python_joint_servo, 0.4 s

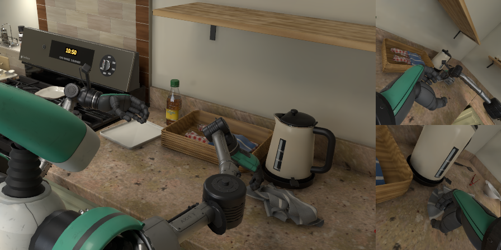R joints 102 20 -88 57 -128 93 -87, 702 -189 949, 4 1 -100, 56 -83 1, 32, tips 15 23 125, 21 70 125, 4 70 125, -12 71 122, -28 73 110. L joints 55 19 4 97 83 -88 46, 550 125 1146, -25 -93 -27, -97 25 1, 49, tips 15 -15 124, 21 -79 125, 4 -79 126, -13 -79 121, -27 -81 110. Torso joints 201. Base. Camera -314 -604 1638, 77 48 -42, 55 -84 4
right.servo_j([1.781, 0.340, -1.539, 0.999, -2.228, 1.619, -1.526])
right.gripper.move(0.032)
right.move_thumb(0.015, 0.023, 0.125)
right.move_index(0.021, 0.070, 0.125)
right.move_middle(0.004, 0.070, 0.125)
right.move_ring(-0.012, 0.071, 0.122)
right.move_little(-0.028, 0.073, 0.110)
left.servo_j([0.965, 0.329, 0.072, 1.686, 1.453, -1.534, 0.805])
left.gripper.move(0.049)
left.move_thumb(0.015, -0.015, 0.124)
left.move_index(0.021, -0.079, 0.125)
left.move_middle(0.004, -0.079, 0.126)
left.move_ring(-0.013, -0.079, 0.121)
left.move_little(-0.027, -0.081, 0.110)
torso.move(0.201)
base.move(0.000, 0.000, 0.000)

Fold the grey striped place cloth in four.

right.servo_j([1.774, 0.337, -1.546, 0.993, -2.239, 1.608, -1.511])
right.gripper.move(0.027)
right.move_thumb(0.016, 0.028, 0.124)
right.move_index(0.021, 0.069, 0.125)
right.move_middle(0.004, 0.069, 0.125)
right.move_ring(-0.012, 0.069, 0.122)
right.move_little(-0.027, 0.071, 0.110)
left.move_ring(-0.013, -0.080, 0.121)
